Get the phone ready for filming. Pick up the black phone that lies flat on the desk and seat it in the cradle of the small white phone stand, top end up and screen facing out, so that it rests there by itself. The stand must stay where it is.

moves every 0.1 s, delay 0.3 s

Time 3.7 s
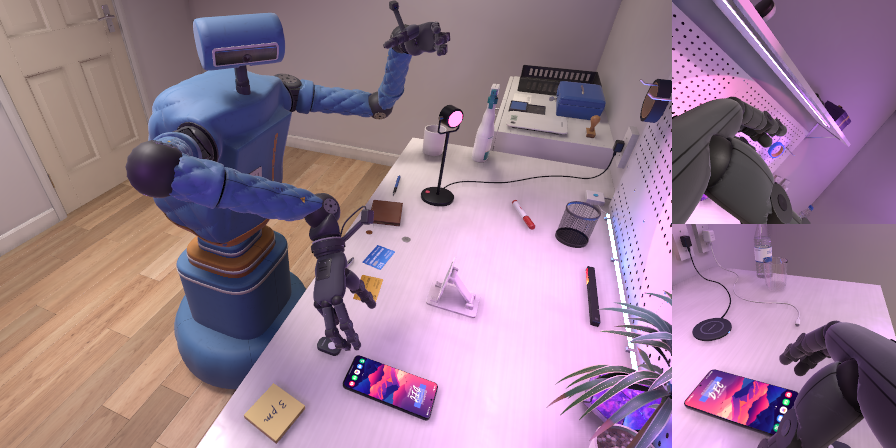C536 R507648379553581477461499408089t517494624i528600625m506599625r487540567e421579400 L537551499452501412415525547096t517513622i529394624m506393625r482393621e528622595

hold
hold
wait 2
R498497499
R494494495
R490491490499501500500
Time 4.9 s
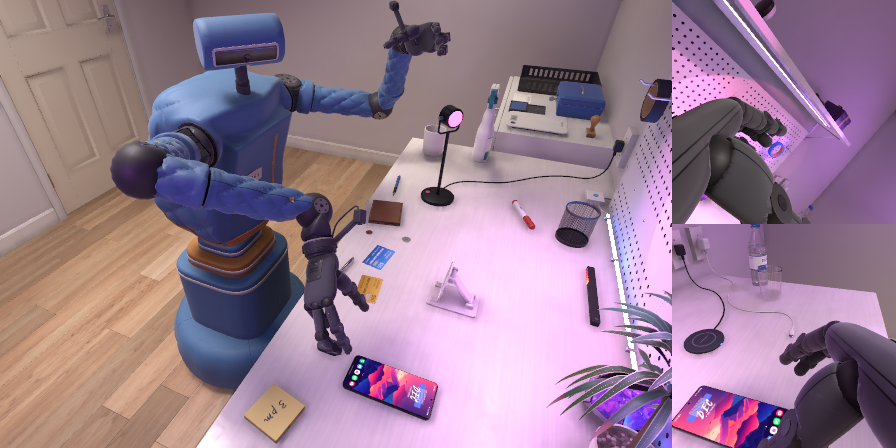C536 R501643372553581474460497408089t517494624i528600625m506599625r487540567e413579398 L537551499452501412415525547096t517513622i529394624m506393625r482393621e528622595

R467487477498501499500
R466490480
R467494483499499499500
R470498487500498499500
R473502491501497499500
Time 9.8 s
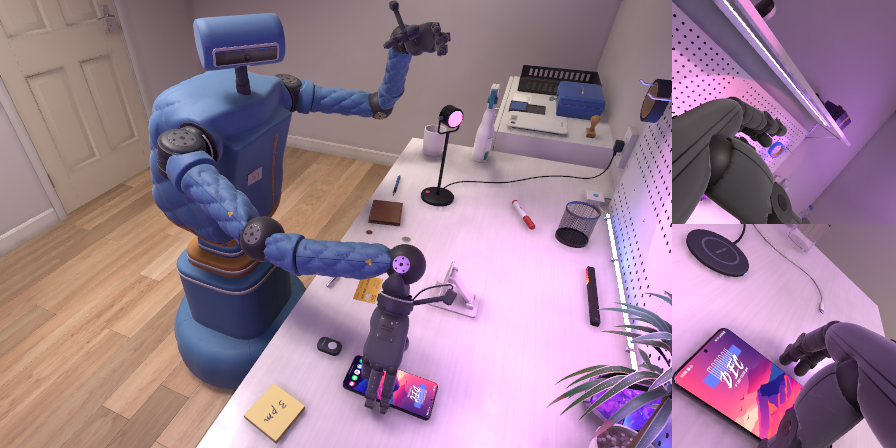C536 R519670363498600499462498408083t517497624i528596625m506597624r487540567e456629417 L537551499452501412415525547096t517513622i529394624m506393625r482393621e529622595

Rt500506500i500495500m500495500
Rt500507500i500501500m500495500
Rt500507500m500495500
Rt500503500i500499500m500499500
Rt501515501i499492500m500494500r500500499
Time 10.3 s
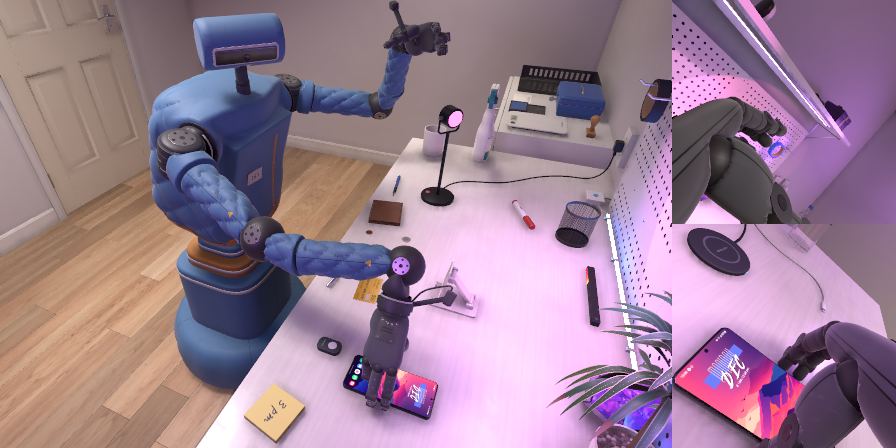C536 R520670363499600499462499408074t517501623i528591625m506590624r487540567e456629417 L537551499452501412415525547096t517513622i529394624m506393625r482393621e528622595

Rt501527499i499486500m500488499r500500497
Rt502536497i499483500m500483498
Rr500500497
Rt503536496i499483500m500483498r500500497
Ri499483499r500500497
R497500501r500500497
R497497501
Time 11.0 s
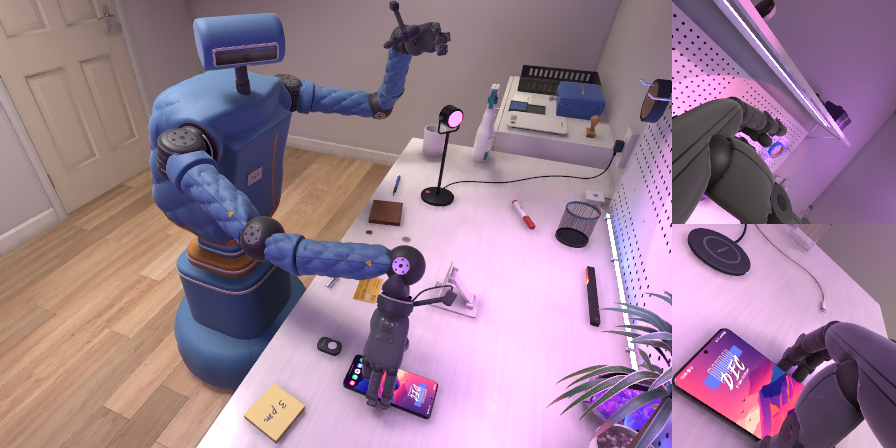C536 R520670363499600499462499408069t516503623i527589625m506589624r487540563e456629417 L537551499452501412415525547096t517513622i529394624m506393625r482393621e528622595

R497493501r500501497
R498488501
R499483503499500497500
R500479507497500494500r500501499
R501475512495500490500
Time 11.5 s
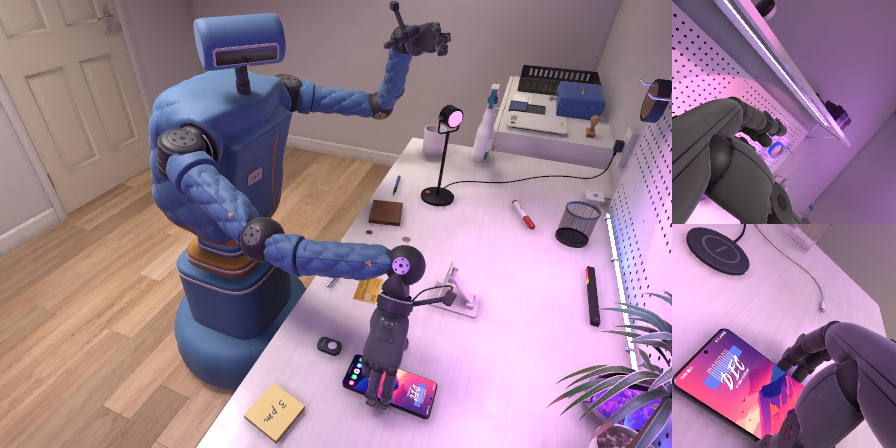C536 R519669362498600499461499408069t516503624i527589625m506589625r487541559e456628417 L537551499452501412415525547096t517513622i529394624m506393625r482393621e529622595

R503472517494500487500
R505472522494500485500r500501499
R506474527493500484500e489511496
R507476530493500483500
R509479531493499483500
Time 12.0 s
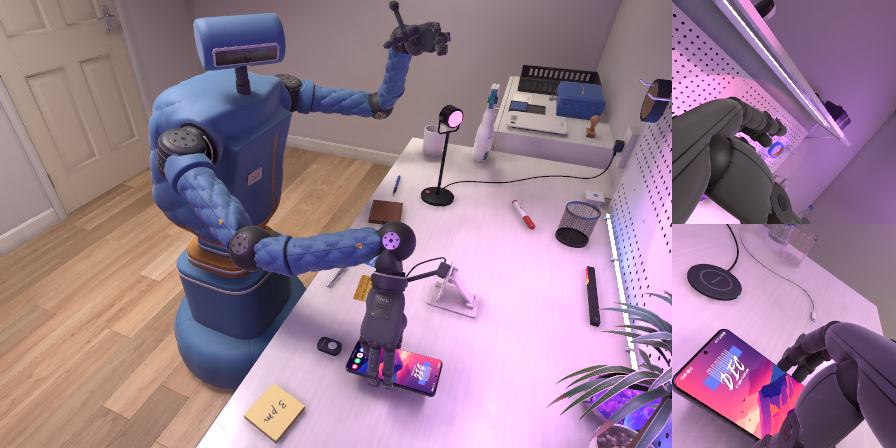C536 R521657368515598492461498408069t516503624i527589625m506589625r487542557e449634412 L537551499452501412415525547096t517513622i529394624m506393625r482393621e529622595

R510483532493500484500
R511485534493500484500
R512487535493500483500
R512489535493500483500e503513509
R512491535493499483500e504512510
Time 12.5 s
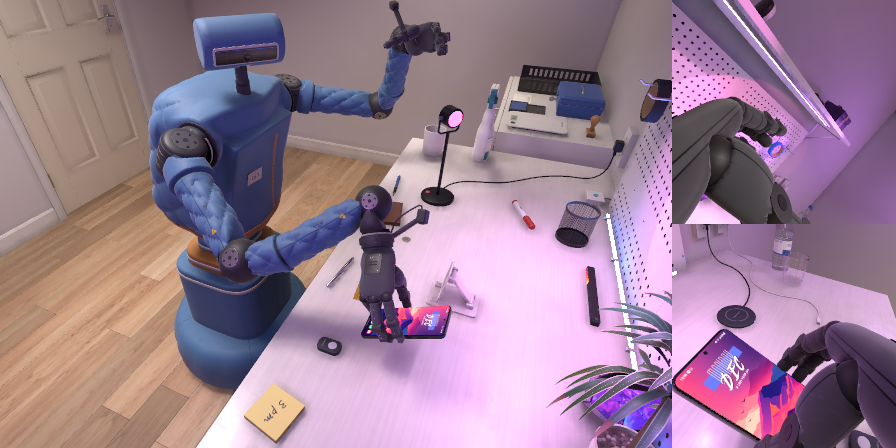C536 R527646384545587479461498408069t516503623i527589625m506589625r486543556e445641413 L537551499452501412415525547096t517513622i529394624m506393625r482393621e528622595

R513493535493499483500e506513513
R514495535493500484500e507513516
R515497534493500484500e508513516
R515499532493500483500e507513517
R515501530492500483500e506513517
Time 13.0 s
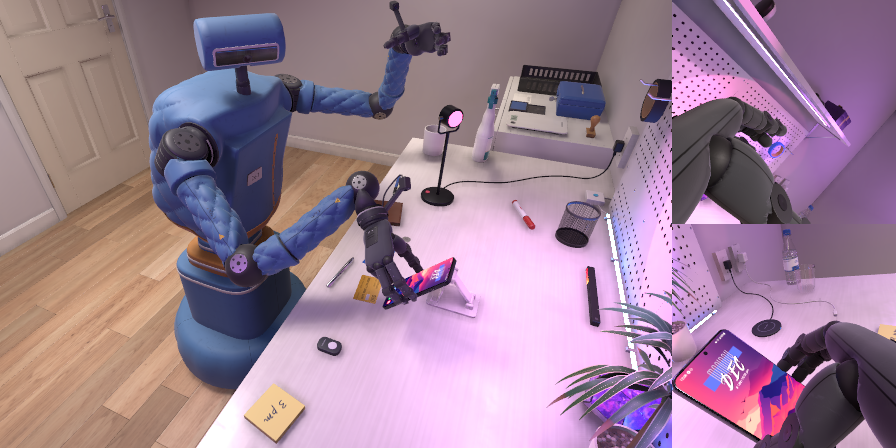C536 R535641403570565470461499408069t515503623i527589625m506589625r486543556e447649419 L537551499452501412415525547096t517513622i529394624m506393625r482393621e528622595

R515502527492500483500e506512517
R515505524493500483500t505536496e505515520
R515507518493500483500e503518522
R515509512493500484500e502516520
R510508506495499489500
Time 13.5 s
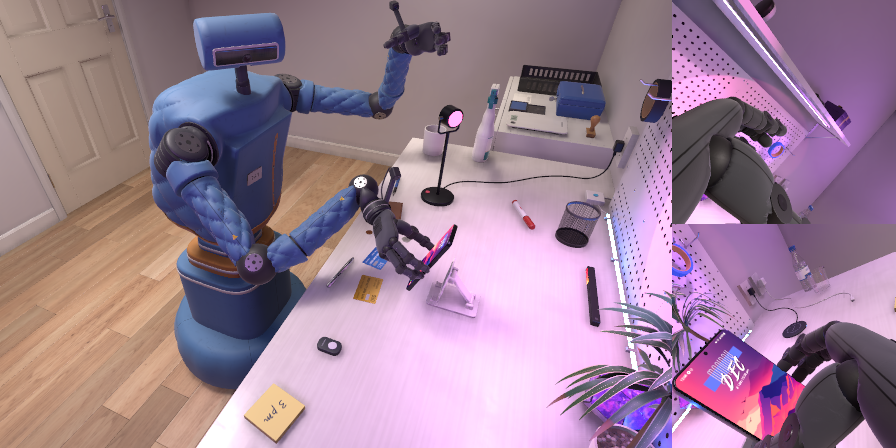C536 R544641419586535463461499408069t515503623i527589625m506589625r486543556e450656429 L537551499452501412415525547096t517513622i529394624m506393625r482393621e529622595

R503502502498499495500
R499498500
hold
hold
hold
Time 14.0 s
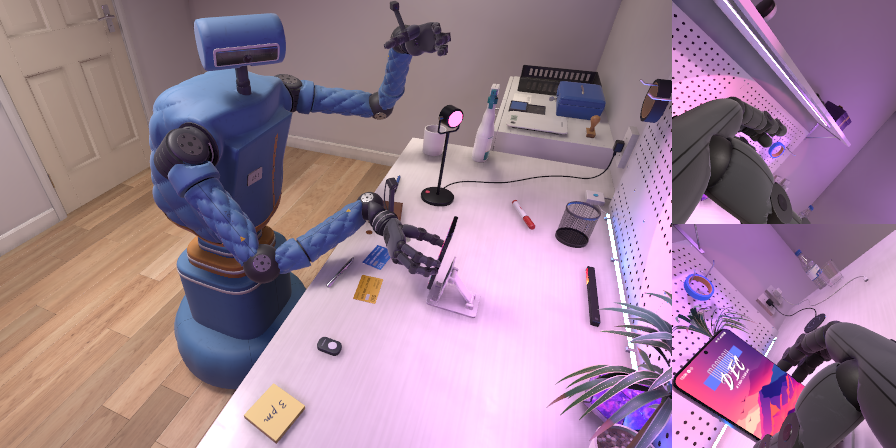C536 R550644423591515461461499408069t516503624i527589625m506589625r486543556e450660434 L537551499452501412415525547096t517513622i529394624m506393625r482393621e529622595

hold
R499498499
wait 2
R499499500
R502502498500500499500
R505506497500500498500
R505508497
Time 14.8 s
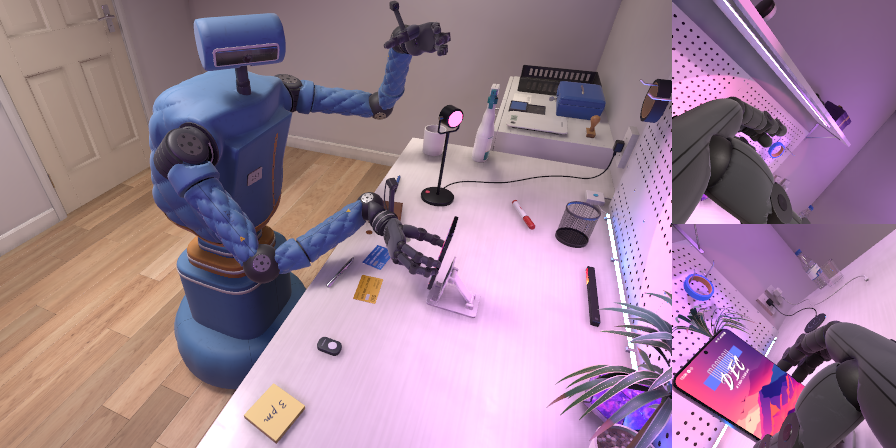C536 R550644423591515461461499408069t516503624i527589625m506589625r486543556e450660434 L537551499452501412415525547096t517513622i529394623m506393625r482393621e529622595

R503509498
R501507499
R500506500
R499504501
R498503501
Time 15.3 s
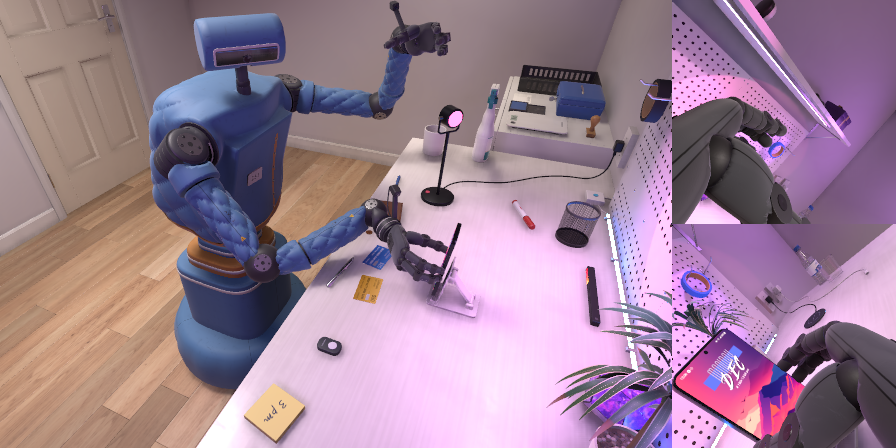C536 R552649421591513461461500408069t516503624i527589625m506589625r486543556e450661435 L537551499452501412415525547096t517513622i529394624m506393625r482393621e529622595

hold
hold
hold
R500498500
R500496500
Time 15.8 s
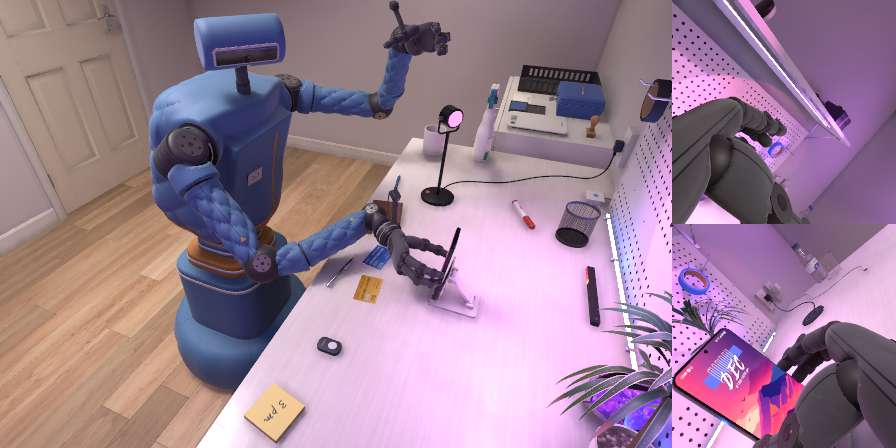C536 R552650422591513461461500408069t517503624i527589625m506589625r486543556e450662436 L537551499452501412415525547096t517513622i529394624m506393625r482393621e529622595

R501496499
R502497499
R502498499500500500500
R501498499
R500499499
R499500500
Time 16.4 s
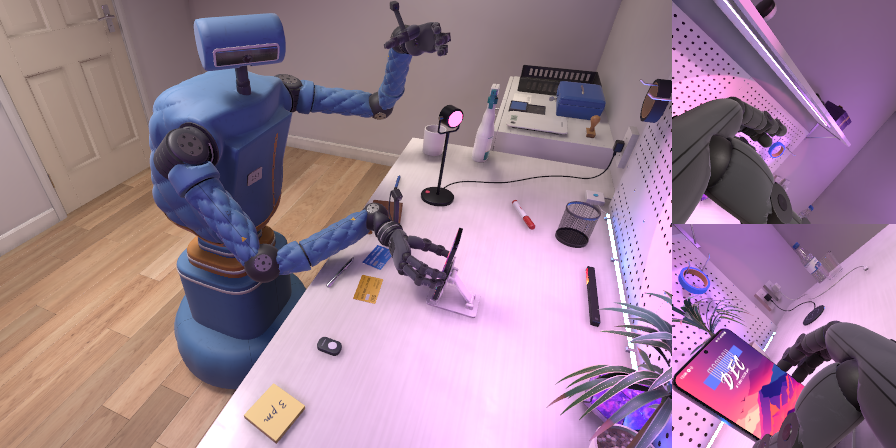C536 R554650421591514461461500408069t517503624i527589625m506589625r486543556e450662436 L537551499452501412415525547096t517513622i529394624m506393625r482393621e529622595

R499501500
R499501500
hold
hold
R499499501t502518500i499491500m500492499
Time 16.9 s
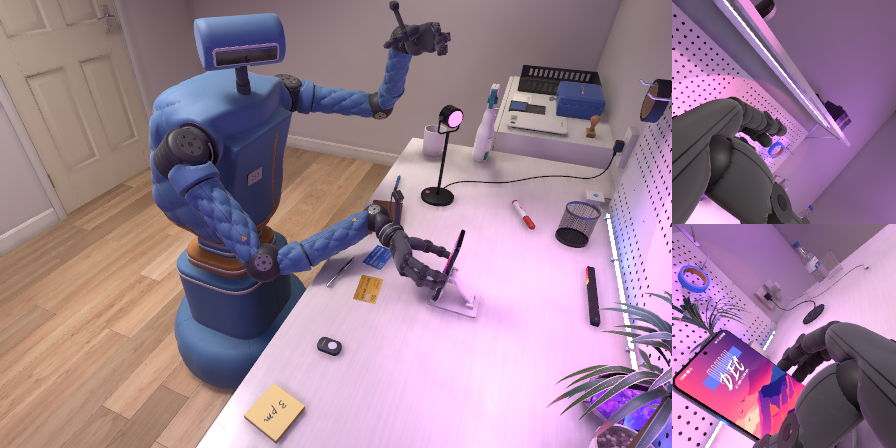C536 R554651421591514461461500408069t517503624i527589625m506589625r486543556e450662436 L537551499452501412415525547096t517513622i529394624m506393625r482393621e529622595

R498498501t499500500i500499500m500499500
Rt500499500i500501500m500501500
Rt500499500i500502500m500501500
Rt500499500i500502500m500502500
Rt500498500i500503500m500503500
Rt500493500i501508500m500509500r500499504
Rt501491500i501508501m500511500r500499505
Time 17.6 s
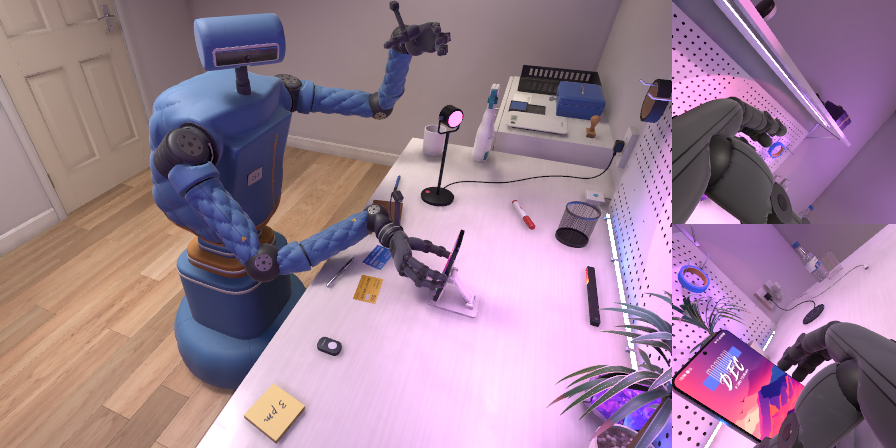C536 R554651421591514461461500408074t516500623i528591625m506591625r486543556e450662436 L537551499452501412415525547096t517513622i529394624m506393625r482393621e529622595

R497498501m500509500r500499505
R495498502i500504500r500499505
R489495504500500501500r500499505
R483492507501500502500r500499504
R476487510502501505500e492508503
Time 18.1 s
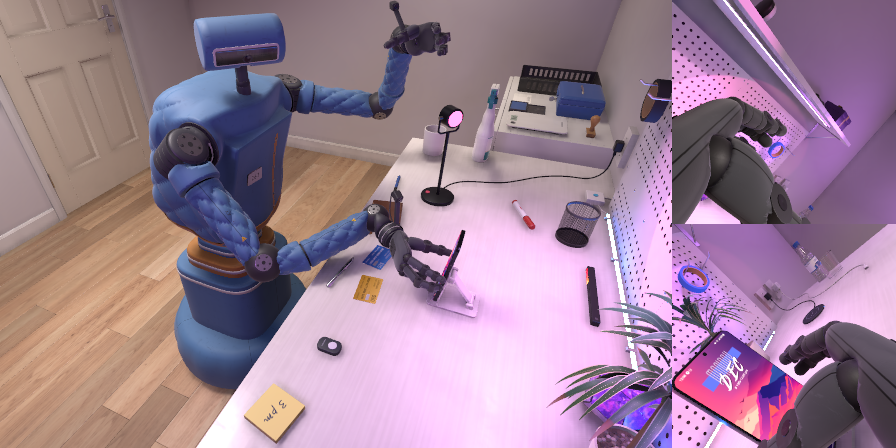C536 R553651421591514462461500408094t517491623i528600625m506602625r487541562e450662436 L537551499452501412415525547096t517513622i529394624m506393625r482393621e529622595

R470482513503501508500e492512508
R468477514505500510500e495510510
R469476513505500511500
R475478511505500510500
R483482508504500509500
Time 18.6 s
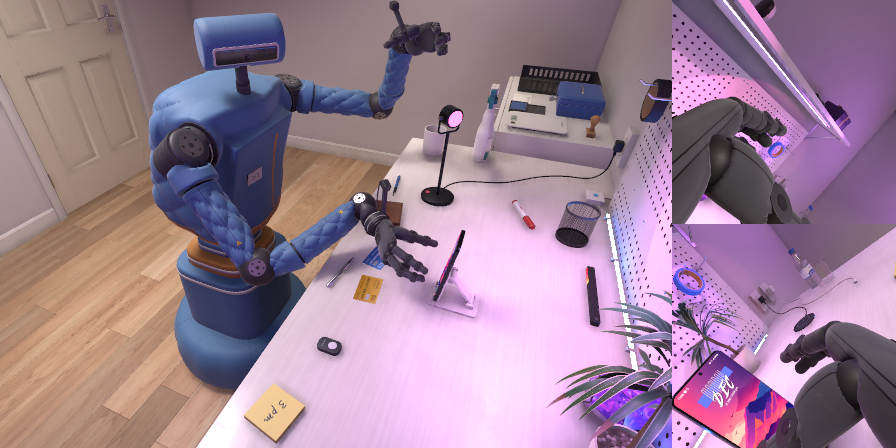C536 R541645426589524462461500408096t517490623i529603625m506603625r487540566e445667438 L537551499452501412415525547096t517513622i529394624m506393625r482393621e529622595

R491489504
hold
hold
hold
R499498500500500500500
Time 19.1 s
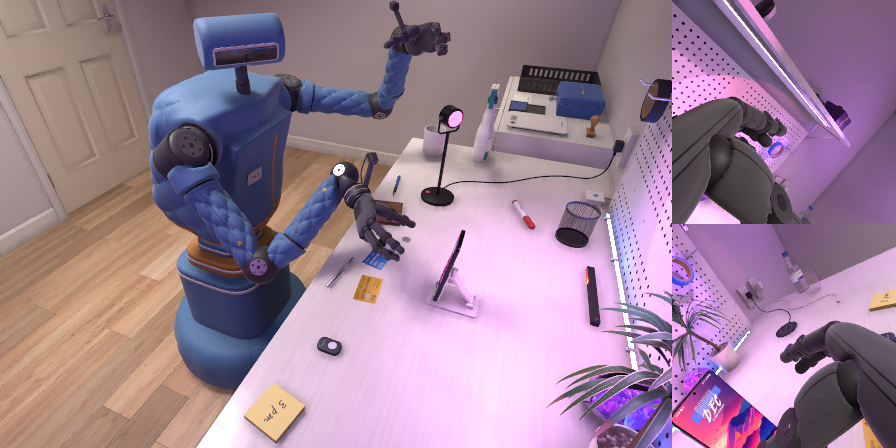C536 R531638430585539464461500408096t517490623i529603625m506603625r487540566e448665438 L537551499452501412415525547096t517513622i529394623m506393625r482393621e528622595

hold
R499499500
hold
hold
hold
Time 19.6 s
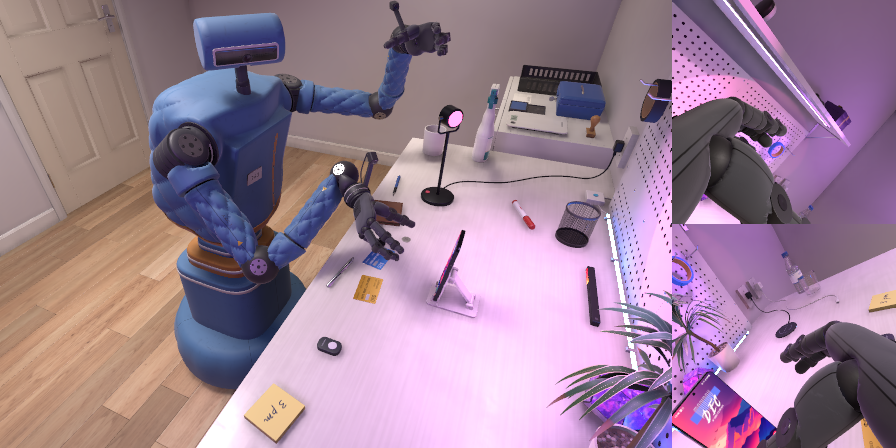C536 R532638430585539464461500408096t517490623i529603625m506603625r487540566e448665438 L537551499452501412415525547096t517513622i529394624m506393625r482393621e528622595

hold
hold
hold
hold
hold
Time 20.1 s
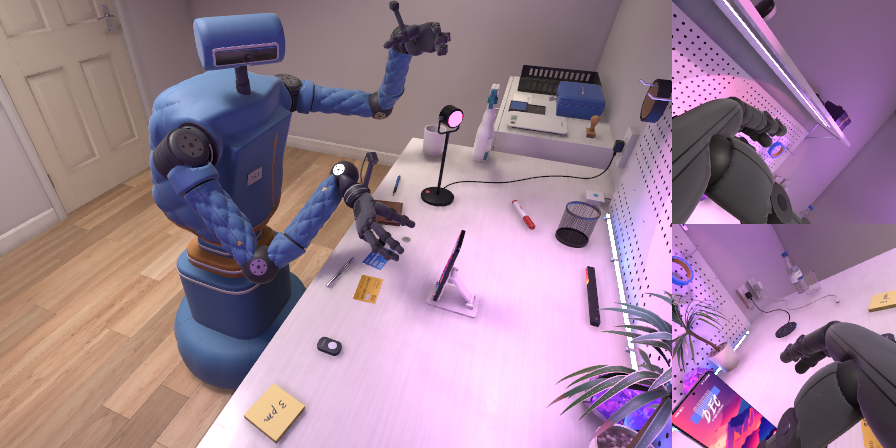C536 R532638430585539464461500408096t517490623i529603625m506603625r487540566e448665439 L537551499452501412415525547096t517513622i529394624m506393625r482393621e528622595

done
